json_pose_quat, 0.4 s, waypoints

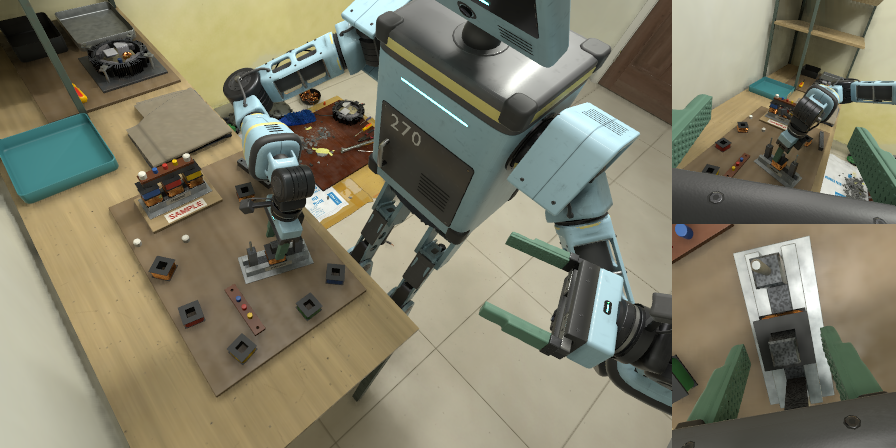R 412 -105 914, 20 -5 -98, -27 -96 0, 58. L 343 313 1306, 33 -94 -7, -94 -33 -1, 110. Base. Camera 683 326 1709, -44 -40 -81, -76 64 10
{"right": {"position": [0.412, -0.105, 0.914], "rotation": [0.013, 0.985, -0.138, 0.104], "gripper": 0.058}, "left": {"position": [0.343, 0.313, 1.306], "rotation": [0.391, 0.594, -0.426, 0.560], "gripper": 0.110}, "base": [0.000, 0.000, 0.000]}

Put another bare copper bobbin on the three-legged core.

{"right": {"position": [0.460, -0.133, 0.979], "rotation": [-0.010, 0.992, -0.004, 0.128], "gripper": 0.061}, "left": {"position": [0.342, 0.313, 1.305], "rotation": [0.386, 0.590, -0.428, 0.564]}}
